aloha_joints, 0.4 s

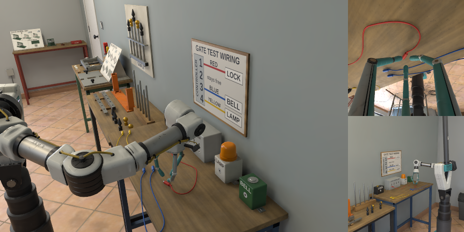R joints 78 48 -67 74 -88 98 -4, 591 -234 53, -14 24 -96, -87 -49 0, 25, tips 0 -19 199, 16 9 200, -17 9 199. Torso joints 290. Base. Camera 390 -1188 720, 23 89 -39, 96 -27 -7
[1.360, 0.837, -1.177, 1.293, -1.530, 1.706, -0.076, 0.14, 0.000, -0.019, 0.199, 0.016, 0.009, 0.200, -0.017, 0.009, 0.199, 0.290, 0.000, 0.000, 0.000]

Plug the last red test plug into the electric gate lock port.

[1.346, 0.835, -1.180, 1.297, -1.534, 1.689, -0.071, 0.15, 0.000, -0.019, 0.199, 0.017, 0.010, 0.199, -0.017, 0.009, 0.199, 0.290, 0.000, 0.000, 0.000]
